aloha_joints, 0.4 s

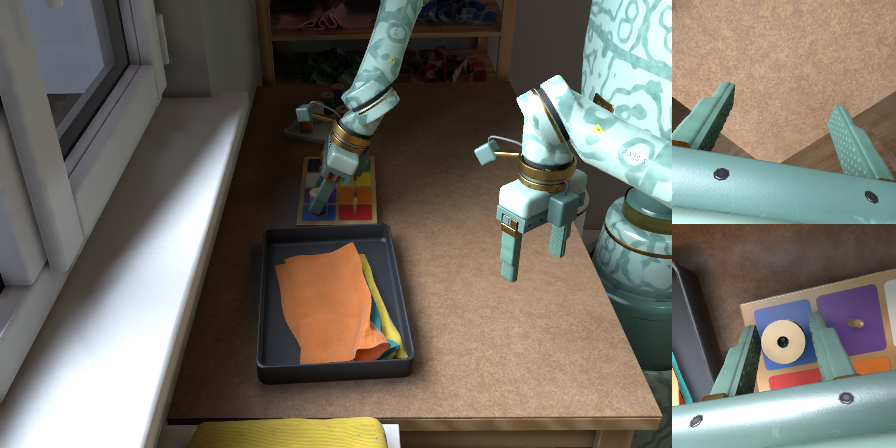R joints 81 9 -124 62 -135 55 -104, 592 -115 45, 43 -10 -90, -22 -98 0, 41. L joints 29 46 -42 120 98 -129 31, 359 243 127, -1 0 -100, -92 -40 1, 80. Torso joints 394. Base. Camera 761 990 715, -15 -83 -54, -98 20 -3
[0.512, 0.798, -0.738, 2.099, 1.703, -2.245, 0.545, 0.73, 1.414, 0.160, -2.158, 1.085, -2.348, 0.963, -1.813, 0.38, 0.394, 0.000, 0.000, 0.000]

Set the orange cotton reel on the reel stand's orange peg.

[0.513, 0.798, -0.738, 2.099, 1.703, -2.245, 0.545, 0.73, 1.442, 0.176, -2.163, 1.144, -2.363, 0.985, -1.789, 0.38, 0.394, 0.000, 0.000, 0.000]
